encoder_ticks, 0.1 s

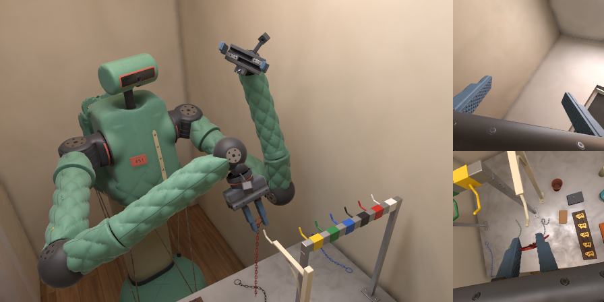R joints 88 24 -64 101 -112 102 80, 817 26 412, 45 10 -89, -14 -97 -18, 24. L joints 71 10 -2 127 -133 76 42, 626 131 805, 66 -66 36, -75 -54 38, 110. Torso joints 700. Camera 1307 -427 1028, -70 51 -50, 60 80 -4
3051,2316,1321,3199,771,3207,2962,24,2858,2159,2020,3493,538,2915,2528,110,700

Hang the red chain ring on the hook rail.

3055,2300,1317,3186,768,3206,2966,17,2858,2159,2020,3493,538,2915,2528,110,700
